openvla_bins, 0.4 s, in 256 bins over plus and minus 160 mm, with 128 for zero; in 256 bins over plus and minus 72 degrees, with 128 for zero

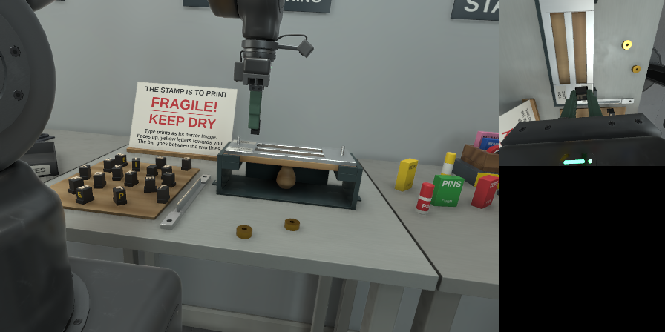R 10 -90 625, -7 95 30, -8 30 -95, 18. Base. Camera 251, 6 -95 -31

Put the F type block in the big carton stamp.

205 129 141 128 132 129 27 128 128 128
